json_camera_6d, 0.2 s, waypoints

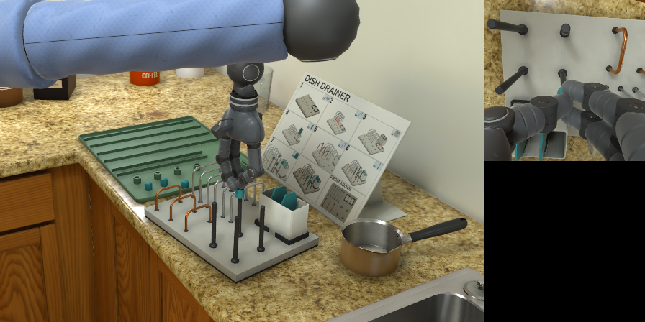R -3 46 1488, -4 90 43, -65 -35 67, 0, tips 0 -3 171, 15 6 177, -15 7 178. Base. Camera 839, 4 -90 -43
{"arm": {"position": [-0.003, 0.046, 1.488], "rotation": [-0.758, 0.254, -0.601, -0.652, -0.351, 0.673], "gripper": 0.000, "thumb": [0.000, -0.003, 0.171], "index": [0.015, 0.006, 0.177], "middle": [-0.015, 0.007, 0.178]}, "base": [0.000, 0.000, 0.000]}

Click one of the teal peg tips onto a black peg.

{"arm": {"position": [-0.003, 0.044, 1.485], "rotation": [-0.758, 0.248, -0.603, -0.651, -0.350, 0.674], "gripper": 0.000, "thumb": [0.000, -0.003, 0.173], "index": [0.015, 0.001, 0.176], "middle": [-0.015, 0.001, 0.176]}, "base": [0.000, 0.000, 0.000]}
